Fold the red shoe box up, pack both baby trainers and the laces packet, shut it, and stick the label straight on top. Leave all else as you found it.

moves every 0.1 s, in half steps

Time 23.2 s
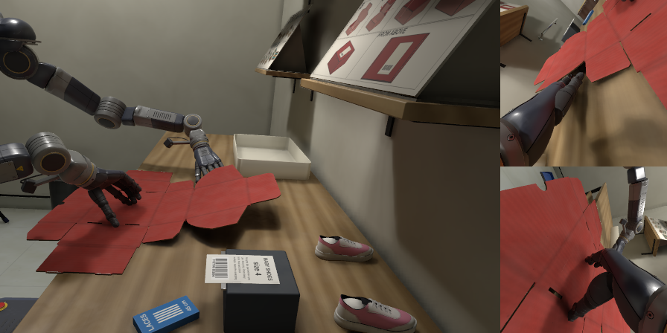C517 R428592438554584505496496600096t511485622i518605624m504606625r487607622l472604602e351563356 L475599507528595489468520592029t555396575i527356597m505347602r482355598l461380588e380551546

Rt512506503i507501500 L504470497501514487500i500499499m499499499
Rt512507503i508501500 L506460497502518480500i500499498m499499498
Rt512507503i508501500 L504454497501520478500i500498497m500500499
Rt513507503i508500500 L499454497500522475500i500499498m500499498
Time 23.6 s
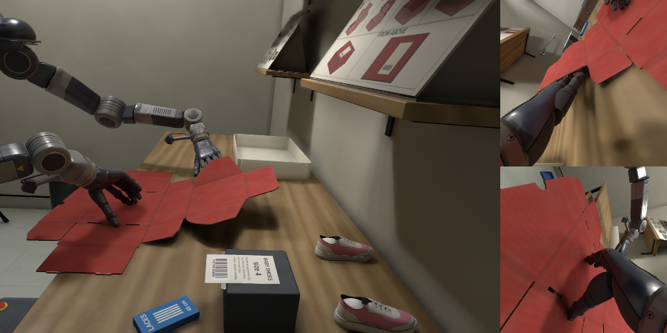C517 R428592438554584505496496600096t513486622i519606624m504606625r487607622l472604602e351563356 L476593507537592487480522596029t555396575i527356597m504347602r482355598l461380588e379550548

Rt513507503i508500500 L494454499500522475500i500499499
Rt513508503i508500500 L488456498499524477500m500500499
Rt513508503i508500500 L476456498499524481500i499499499
Ri508500500 L465456497499522486500m501500501
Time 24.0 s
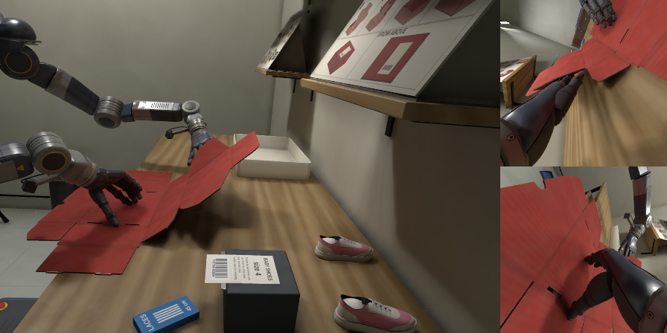C517 R429592438554584505497497600096t513486622i520606624m504606625r487607622l472604602e351563356 L474581506551583478503523597029t555396575i527357597m504348602r482355598l461379588e377551550

Rt514509503 L455458495499520493500m501499500e482500524
Ri508500500 L446462495499516502500e478498527
L438468493498512508500i502498497e475504525
Rt514510503i508500500 L433474493498506512500
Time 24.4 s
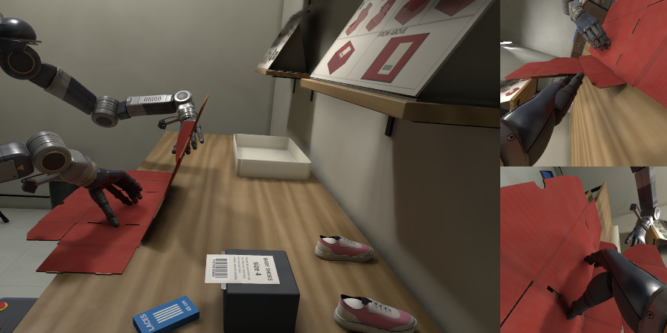C517 R429592438555584505497497600096t514486622i521606624m504606625r487607622l472604602e351563356 L464574506551582473514523596029t555396575i525358598m504347602r482355598l461379588e371552556

L430480494498502517500i502497496
Ri508499500 L429488495497502521500i502498497
R496528498t514511503 L429498495499502527500i502498498
L432502495498500529500
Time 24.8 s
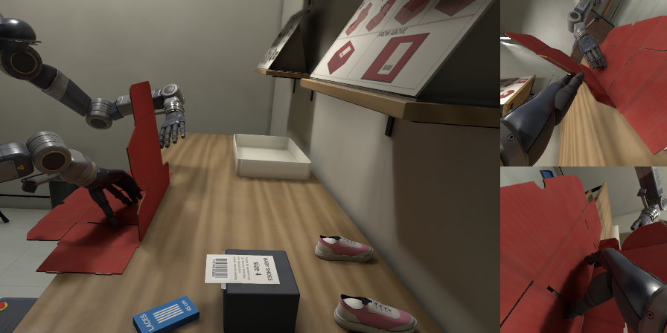C517 R429592438555584504497497600096t514486622i521606624m504606625r487607622l472604602e351563356 L446570504536589471512527596029t555396575i526358597m504347602r482355598l461379588e364555559

Rt515511503 L437506495498498529500e474508513
Ri508499500 L441508495499498527500t499499499i503498498e477506513
Rt515512503 L455504494498500520500i504497497
Ri507500500 L470502493497502514500
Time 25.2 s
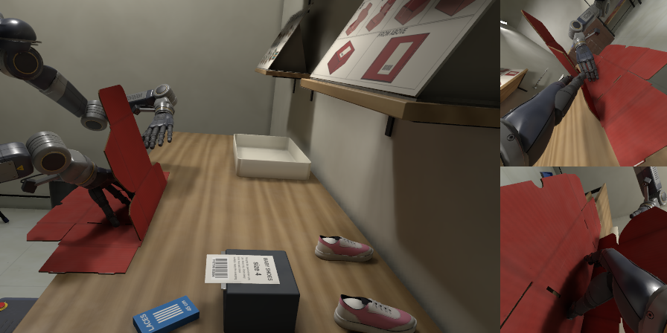C517 R428592438554584506495496600096t514487623i523607624m504606625r487607622l472604602e351563356 L434573504520593471504529596031t559399577i523358598m505347602r482355598l461379588e359557561

Rt516511503 L483498493t497497497i506496495
Ri505499500 L495496493t496496497i507496495
Rt517511503i504499500 L512494495500502496500t495496496l500501501
Ri503499500 L528492495501502489500t493495496i508497496l500498497
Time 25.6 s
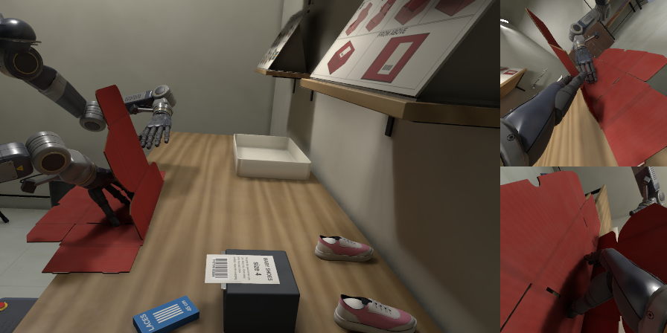C517 R428592438554584506495496600096t513488623i524608623m504606625r487607622l472604602e351563356 L432573504518593469504530595032t560399575i524356596m505347602r482355598l461380589e358558561

L548488497503504479500i508498497
Rt518510502i502499500 L564488496502504471500t491495497i508498497
Ri502499500 L576494499503502470500t492497499i507499498e533482491
Ri502499500 L584500501505502471500t492497500e535478490
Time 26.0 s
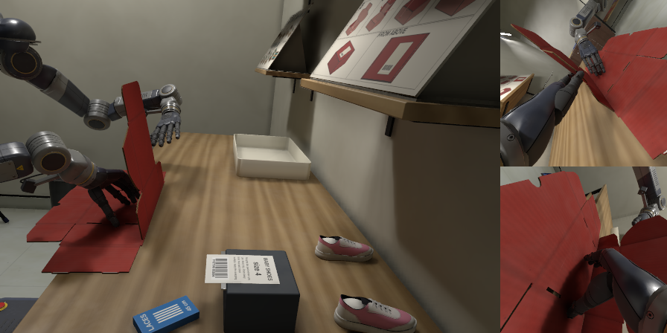C517 R428592438554584506495497600096t513488623i523608623m504606625r487607622l472604602e351562356 L445571505534589469511529595030t557395572i529354593m505347602r482355598l461379588e364555560

Rt519510502i502499500 L587508507506500473500t494498500e538480485
Ri502499500 L585516515504496477500t495499500i502501501l499498497e536484481
Rt520510502i502499500 L580526524503492481500t501501502i501501502e531486481
Ri501499500 L574532532503490486500t504502502i501502502e528488481
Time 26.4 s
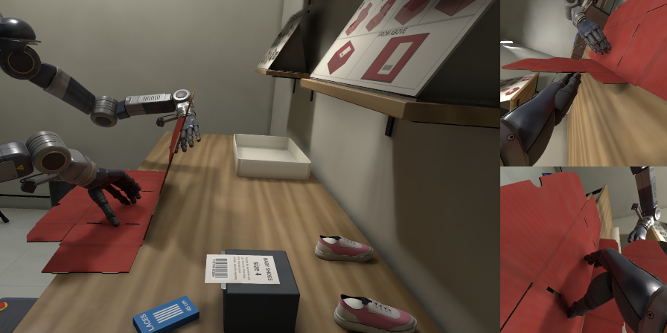C517 R428592438554584505495497600096t513488623i523608623m504606625r487607622l472604602e351562356 L461573507547583471514525596027t550393572i533355594m505347602r482355598l461379588e372551556

Rt520510502i501499500 L560540536502488492500t505502502i498501502e525490484
Rt521510502i501499500 L545544539502486501500t502501501i498500500
L525548534502490513500t502501500i495501501
Rt522510502 L503554524504496523500i496500499
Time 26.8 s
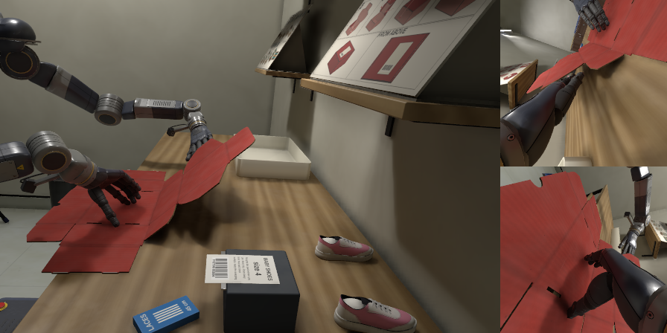C517 R428592438554584505494497600096t513488623i522608623m504606625r487607622l472604602e352562356 L473583516549584477505524597029t556396574i530357598m505347602r482355598l461380588e377548552

L485554510503502527500i497498498
L473554499504506530500i499498497
Rt522510502i501499500 L464550491502506529500t499500500
Rt523510502i501499500 L459542487500502525500i500499498
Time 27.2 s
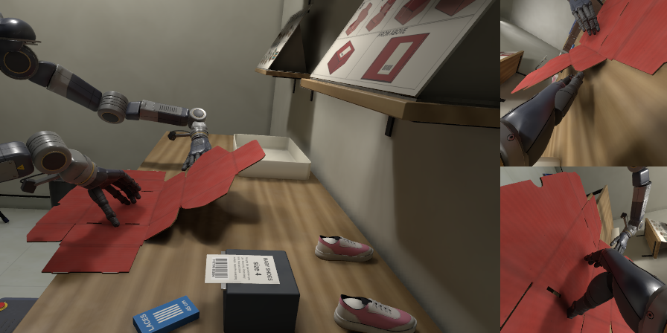C517 R428592438554584505494498600096t514488623i522608623m504606625r487607622l472604602e352562356 L466595517530593477504523597029t556396574i527357597m505347602r482355598l461380588e381546549

Ri501499500 L464530487499500518500i500500499
Rt523509502i501499500 L473518492500498512500
L487510495i500501501
Li500501502
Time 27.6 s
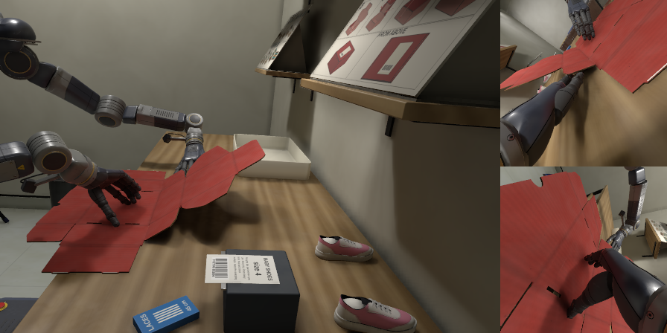C517 R428592438554584505494498600096t514488623i521608623m504606625r487607622l472604602e352562356 L460600515521595477500523597029t555396574i526357596m505347602r482355598l461380588e379550549

Rt522509502
Li500500501
Li500499499
hold
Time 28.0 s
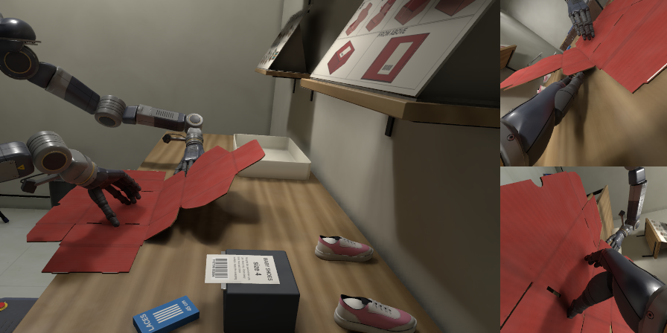C517 R428592438554584505494498600096t514488623i521608623m504606625r487607622l472604602e352562356 L460600515521595477500523597029t555396574i526357598m505347602r482355598l461379588e379550549

Rt522509501
Rt521509501 L502502501
hold
Ri502499500
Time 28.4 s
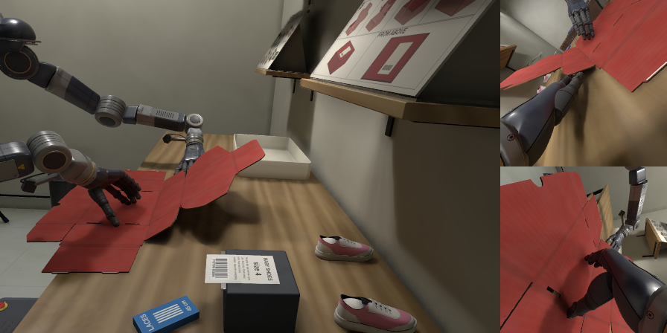C517 R428592438554584505494498600096t514488623i521608623m504606625r487607622l472604602e352562356 L460600515521595477501523597029t555396574i526357597m505347602r482355598l461379588e379550549

Rt522509501i502499500
Ri502499500
Rt523509502 L496498500
L488494500501498498500
Rt524509502 L477488501503498495500e463518530
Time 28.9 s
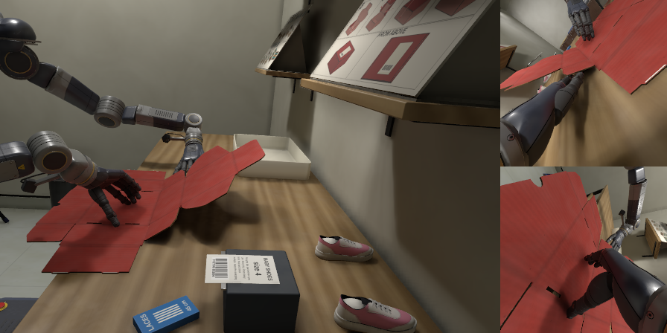C517 R428592438554584505494498600096t514488623i521608623m504606625r487607622l472604602e352562356 L459600515521595478500523597029t555396574i526357597m505347602r482355598l460379588e377551550

Rt523509502 L465482501507496492500i501500500
L453476502507494492500l500501501
Rt521509502 L449472502505494491500l500498497
L449472497505492496500i501500499
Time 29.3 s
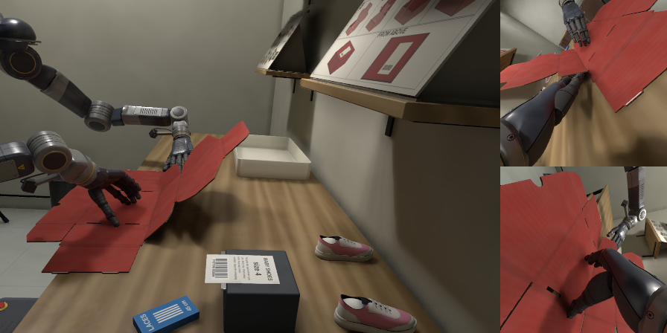C517 R428592438554584505494498600096t514488623i521608623m504606625r487607622l472604602e352562356 L450595516528594483497518598029t555396574i526357597m505347602r482355598l461380589e364557558

L449472488505490503500
Rt523509501 L452472483506490510500
L455474478506488517500i501500499e482498515
L460474469507486520500i501500500
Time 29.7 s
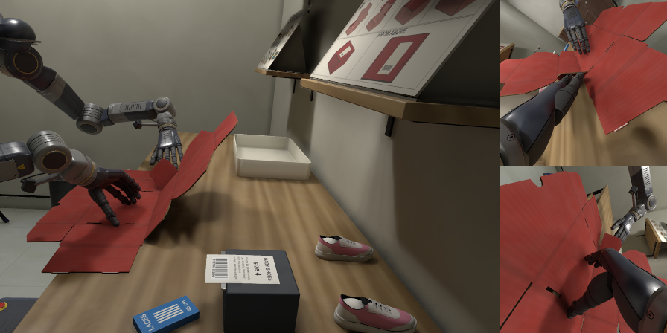C517 R428592438555584505494498600096t514488623i521608623m504606625r487607622l472604602e352562356 L439589513523597490487513598028t555396574i526359598m505347602r482355598l461379588e356560561

L466474463507486520500i501499500
L471476457506482517500i501499499
Ri502500500 L476478448508480514500i500499499m502497497
L481484444509476509500
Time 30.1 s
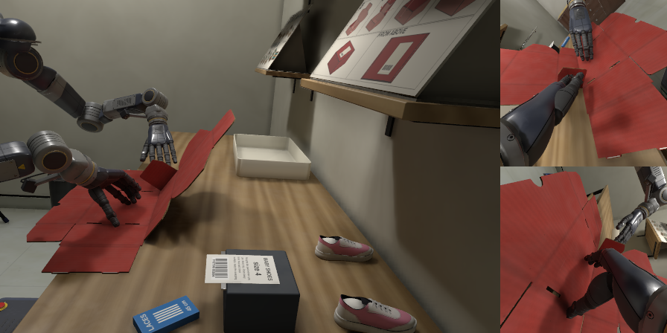C517 R428592438555584505494498600096t515488623i521608623m504606625r487607622l472604602e352562356 L432584505511599499472504596028t555396574i527358597m503349604r482355598l461379588e357559561

Rt523509501 L484492441509474505500m502497496
L486502442510474503500m501498497
L491506445510474503500e519498486
L496508454508478502500e518498487
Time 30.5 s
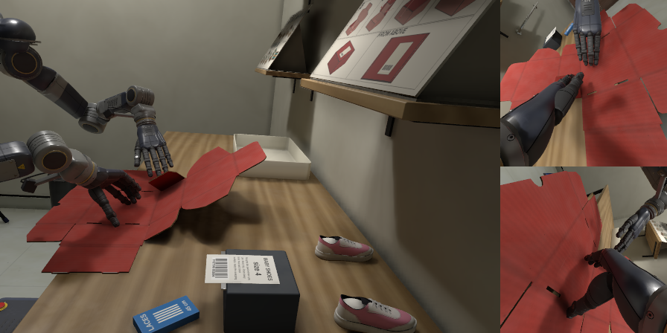C517 R428592438555584505494498600096t515488623i521608623m504606625r487607622l472604602e352562356 L429583494508599507456497590030t555396574i527357597m505346601r482355598l461379588e360559558

Rt522509501i502499500 L498506467505484498500e515500490
Ri502499500 L501504487502494501500m501500500e505502496
Rt521509502i502499500 L502500508496504503500e496500503
Rt520509502 L504496530493512505500m500500501
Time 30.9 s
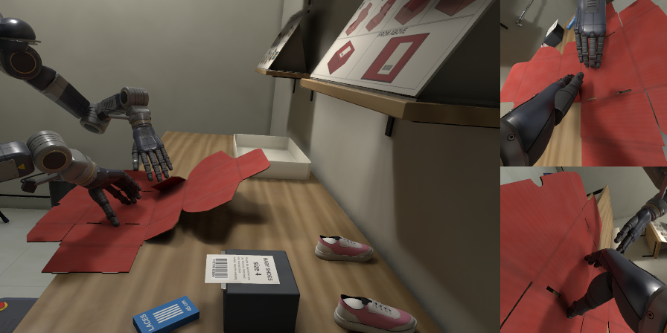C517 R428592438555584505494498600096t514488623i521608623m504606625r487607622l472604602e352562356 L428584489507599510449495586030t555396574i527357597m505345600r482355598l461379588e362559557

L505492549486518508500
Rt520508502 L508494564484522509500m499501502l500501501
L510504574484526505500m499502502l499498497
L500512575483528502500
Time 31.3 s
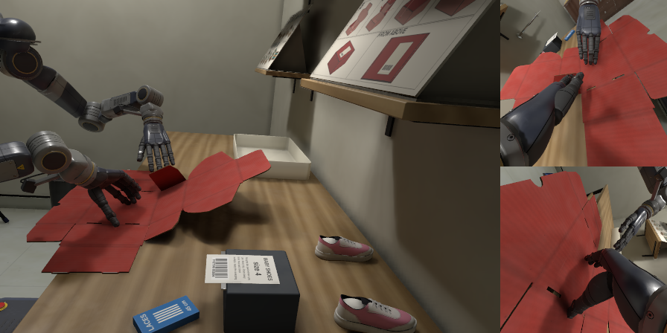C517 R428592438554584505494498600096t514488623i521608623m504606625r487607622l472604602e352562356 L429583502503600498464503593030t555396574i527357597m505346602r482355598l461380589e358559561

R502526496500504509500 L480518573485526498500
R502526496498504515500 L459522571486524497500e448516512
R504524497500502521500t521508501 L441526566483520498500e435520510
R505524496500502525500 L428528556483516498500
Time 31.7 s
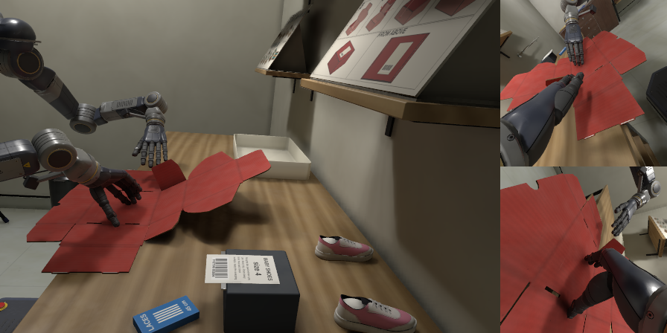C517 R428592438548587505494498600096t514488623i521608623m504606625r487607622l472604602e356561356 L421587517503599484481516597029t555396574i527357597m504347602r482355598l460379588e346562563

R503524495499502527500t521508501i503499500 L420530541483514498500
R501526494499500527500 L415534522482512499500
R501524494501500528500i502499500 L411540504482508499500
R499524493501502528500t521509501 L408542493482506499500e419544444
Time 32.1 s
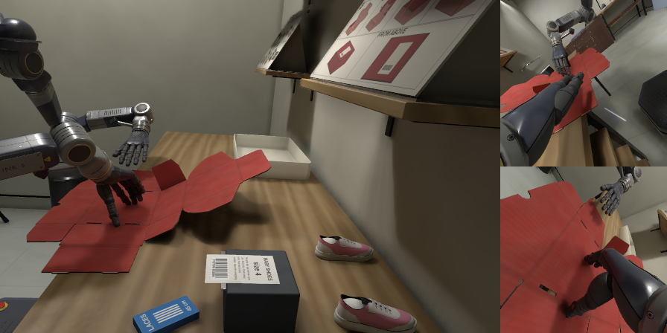C517 R429592438533594503493499600096t516488623i522608623m504606625r487607622l472604602e365556356 L402595523504595470490531595029t555396574i527357597m504347602r482355598l460379588e329571557

R498524492501502528500t519508501m499500500 L407544487481504501500e424540435
R498524492501500528500 L416546483479504500500e437536429
R497524494499500527500t518508501i501500499 L429552479478506502500
R497524494500500525500t516507501e520492509 L448562478478506506500
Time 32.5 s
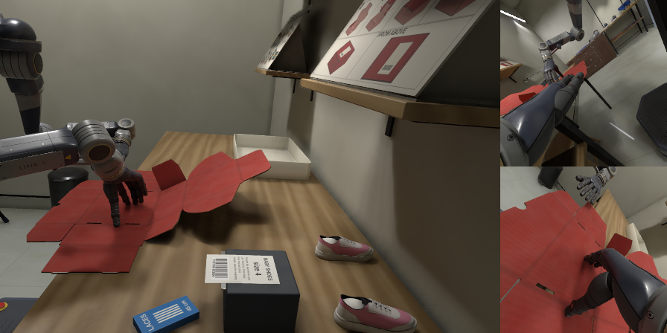C517 R430592438516599502491499600096t518489623i522606624m503608624r487607622l472604602e372552358 L384605520504589454493546589029t555396574i527357597m504347602r482355598l460379588e315579541

R495524493500500525500t515507501i500502499 L471570475476504510500
R494524494499502522500t513506501m501498501 L488566475480504512500
R492524493499502518500t512505501m502497502 L499550481485504510500l500501501
R491524495500500512500t511504501i499504498m502496502 L501528489493502505500l500498497
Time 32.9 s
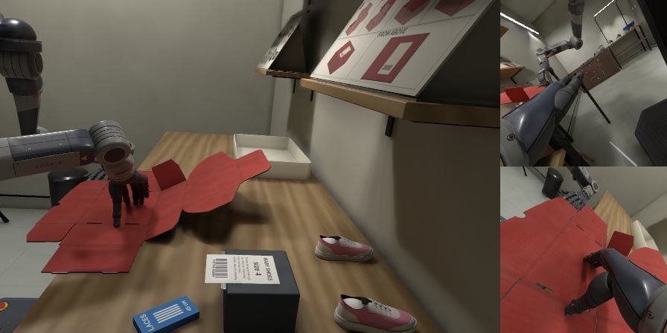C517 R430592437503600502491498600096t519490624i522605624m503609624r487607622l472604602e377549360 L381618515496580441492559580029t555396574i527357597m504347602r482355598l461380589e316581538

Rt510504501i499503498 L500510496
Rt509503501i499502499m502495502 L499502497
Rt508503501i500501500
Rt507502500m503495502
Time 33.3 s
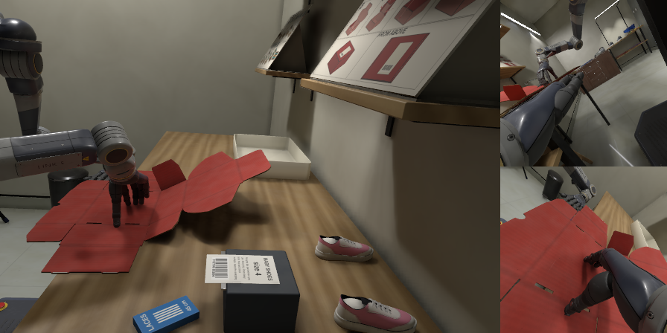C517 R430592437502600503491498600096t519490624i521604625m503608625r487607622l472604602e377549360 L381620514496580440492560580029t555396574i527357597m504347602r482355598l461379588e316581538

Rm503494502
Rt506502501
Rt505502501 L499498497
Rm503493503
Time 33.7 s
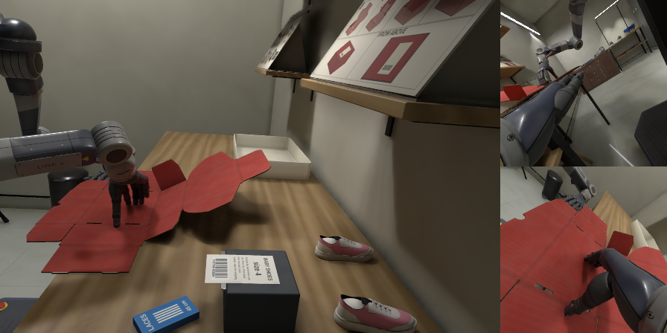C517 R430592437502600503491497600096t519489624i521606624m503608625r487607622l472604602e377550360 L381619514496580440492560580029t555396574i527357597m504347602r482355598l461379588e316581538

Rt504501501
Rt504501500m504493502
Rt503501500
Rt503500500m504493502 Lt505504501m500508507r501506506l501501501
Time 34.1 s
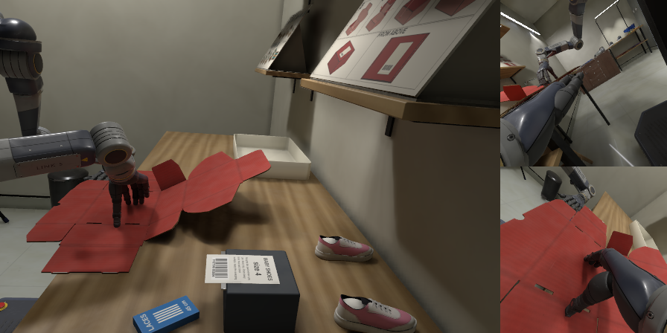C517 R430592438502600504492497600096t518489623i521606624m503607625r487607622l472604602e377550360 L381619514496580440492560580029t555396574i527357597m504347602r482355598l461379588e316581538

Rt502500500m504493502 Lt502509503m500516514r503515514l505510510
Rt503500500 Lt502509503m499516514r504515513
Rm505492502 Lt502509500m499518512r502517512l502512509
Lt500509497m499519510r500518510l496515509
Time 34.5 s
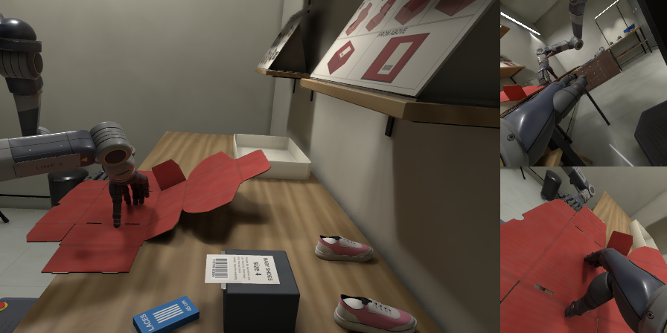C517 R430592438502600504492497600096t517488623i521606624m503607625r487607622l472604602e377550360 L381619514496580440492560580029t557405577i527357597m504366618r486372613l466391599e316581538

Lt496506496m498519509r496519509l493516508
Rt502501501 Lt495504498m498520507r496519507l495517507
Lt496502501m500520505r498520505l496518505
Rt501501500 Lt498502503m502520504r500520504l500517504
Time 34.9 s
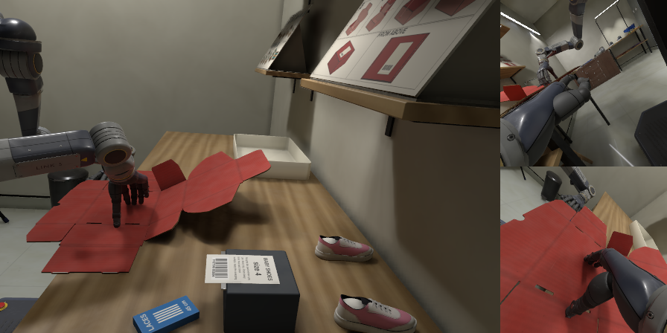C517 R430592438502600504492496600096t517488623i521606624m506606625r487607622l472604602e377550360 L380619514496580440492560580024t553412574i527357597m502389628r482394623l460413609e316581538

Rm501493502 Lt497502504m502520502r502519502l503517502
Lt497502504m501520500r502519500l505516501
Rt503501500 Lt497501503m501520499r503519499l506516500
Rm500493501 Lt498501502m501520497r503519497l506516498
